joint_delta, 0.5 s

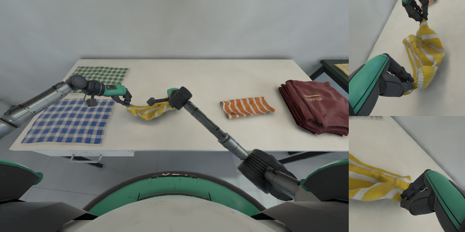R joints 24 12 -46 105 -4 -78 41, 475 12 889, 10 1 -99, 98 15 10, 0, tips 13 37 125, 21 50 126, 3 52 126, -13 47 122, -28 49 109. L joints 32 62 -42 96 94 -50 -45, 479 249 891, 5 -8 -100, -53 84 -9, 0, tips 15 -41 125, 22 -51 126, 5 -51 125, -13 -47 121, -27 -49 110. Torso joints 326. Base. Head 0 54. Camera 94 0 1369, 54 0 -84, 0 -100 0

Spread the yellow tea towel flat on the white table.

R507527513561492501501501t507538480i497479490m502490494r500501500l500500500 L486559509583480605635500t505463480i496523489m500510495r500499501l500500500 T501 B500500500
